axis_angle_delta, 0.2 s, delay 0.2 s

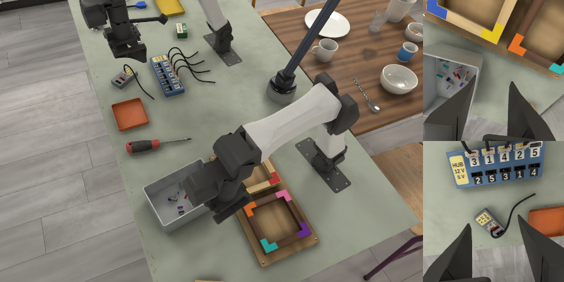R 399 -292 919, -2 4 -100, 6 100 4, 75. L 407 286 914, 3 -5 -100, -9 100 -5, 54. Camera 666 521 1663, -33 -45 -83, -86 51 7

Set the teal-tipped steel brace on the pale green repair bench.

left position: 3.0 -4.6 -0.2; rotation: -0.08 0.06 1.00 27.3; gripper: 2.4
